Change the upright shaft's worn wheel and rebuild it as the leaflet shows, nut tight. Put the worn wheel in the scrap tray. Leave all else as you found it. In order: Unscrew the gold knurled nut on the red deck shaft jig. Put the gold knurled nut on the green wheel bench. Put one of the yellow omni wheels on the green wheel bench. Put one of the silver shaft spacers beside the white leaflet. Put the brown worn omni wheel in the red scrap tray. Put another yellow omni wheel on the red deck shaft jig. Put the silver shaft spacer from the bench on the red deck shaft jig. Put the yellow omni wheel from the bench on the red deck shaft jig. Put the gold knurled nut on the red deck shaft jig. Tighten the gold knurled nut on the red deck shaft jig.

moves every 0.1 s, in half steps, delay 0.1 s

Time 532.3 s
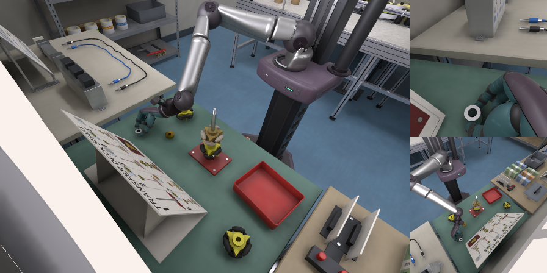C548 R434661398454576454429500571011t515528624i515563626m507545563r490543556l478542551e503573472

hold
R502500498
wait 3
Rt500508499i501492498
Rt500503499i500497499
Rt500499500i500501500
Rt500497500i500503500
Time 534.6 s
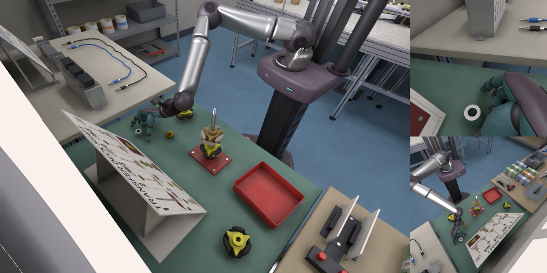C548 R434661398454576454429500571066t515492624i515601625m506544574r490540566l479539559e503573472

R506452500
R520426503500498500500
R540410503500494500500e519432527
R572412504500488500500e527426539
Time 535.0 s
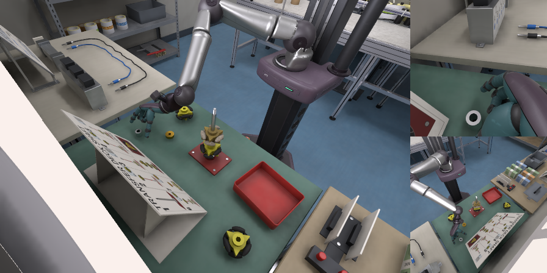C548 R436653398454576453429501570066t515492624i515601625m506544574r490540566l479539559e504569473

R598420505502484500500e533426547
R618428504502480500500e537428545
R626430504502478498500e541428543
R628432504502478498500e545424539
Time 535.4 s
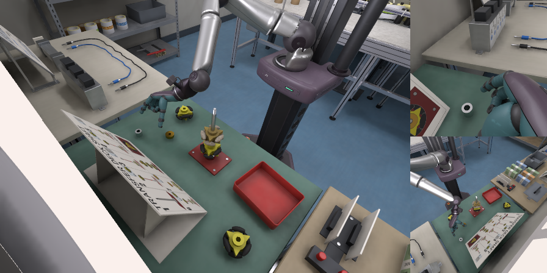C548 R451640398458576450423500564066t515492624i515601625m506544574r490540566l479539559e508557480

R628432504502478498500e547426535
R628434504502478498500e551428532
R630438500502478498500e551432528
R632448492502478498500e542442513
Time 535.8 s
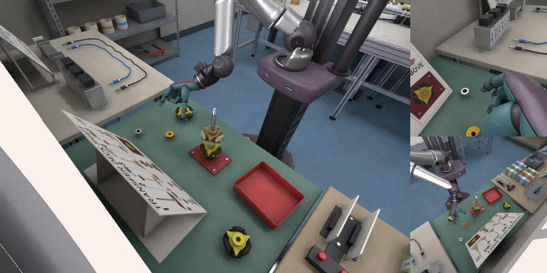C548 R472629399465577446416500554066t515492624i515601625m506544574r490540566l479539559e516544486

R635462478502478498500e526454495
R633482462502478498500e503474472
R630498448502478498500e482492445
R618510434502478498500e462508421
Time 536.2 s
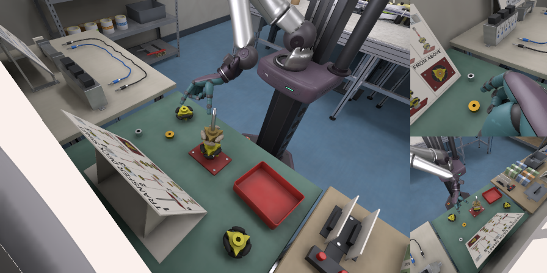C548 R497623394474578443409500542066t515492624i515601625m506544574r490540566l479539559e520536484

R598514423502482498500e453520403
R559518414502486498500e453530397
R521522411e459536401
R494524420e466536419
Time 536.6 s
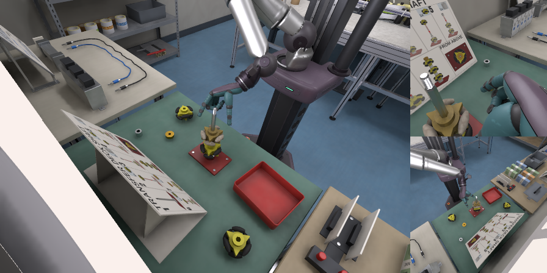C548 R509626380479579442406500534066t515492624i515601625m506544574r490540566l479539559e513540468

R488526438
R491518462
hold
hold
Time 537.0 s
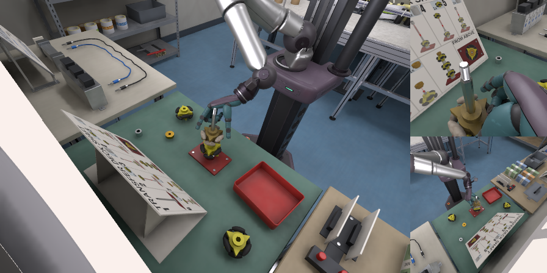C548 R507630372480579442406501534066t515492624i515601625m506544574r490540566l479539559e510544460

R500500502
R500500502
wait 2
Rt500505500i500493501
hold
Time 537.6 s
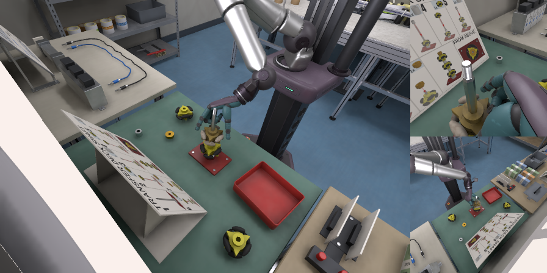C548 R507630372480579442406501534063t515493625i515600625m506544574r490540566l479539559e509544460

Rt500504500i500494500
Rt500504500i500496500
Rt500505500i500496500
Ri500495500
Rt500501500
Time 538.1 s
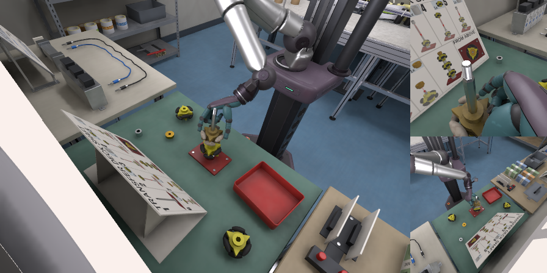C548 R507630372480579442406501534053t515500625i515592625m506544574r490540566l479539559e509544460

Rt500507501i500493501m500500499
Rt500516501i501486501m500500497r500500497l500500498
Rt501524500i502479500
R502494502i502479499m500500497r500500497l501500497
R502476502i501478499m500500497r500500497
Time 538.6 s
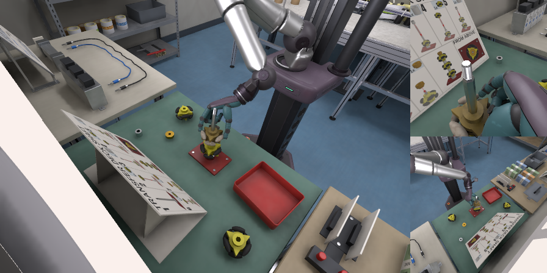C548 R507630372480579442406501534050t515502625i515590626m507544571r490540563l479539558e509544460

R502452502m500500497l501501498
R502426502m500500497r500500497l500500498
R502410500e539442537
R500402502m500500497r500501497l500500498e543442543
